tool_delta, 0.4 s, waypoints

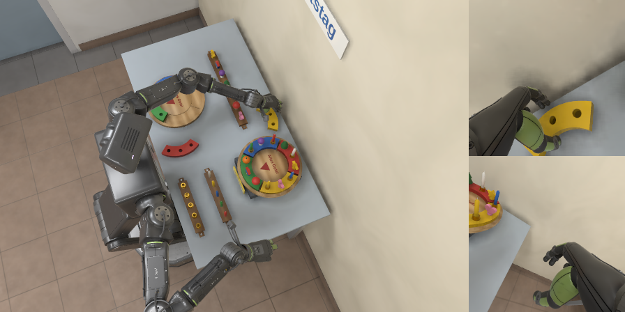R 110 1478 181, 5 100 1, 97 -5 23, 60, tips 15 9 125, 24 84 126, 6 84 125, -10 40 66, -21 39 60. L 190 1673 868, 2 100 1, -89 2 -46, 62, tips 15 -8 124, 24 -85 126, 7 -86 126, -10 -41 66, -21 -39 59. Base. Camera 1712, 1 93 36, 100 -1 0

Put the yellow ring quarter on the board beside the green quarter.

R500500500500500500501t500500500i500500500m500501500r500500499l500500500 L500501515500500500500t500500500i500500500m500500500l500500499 B500500500
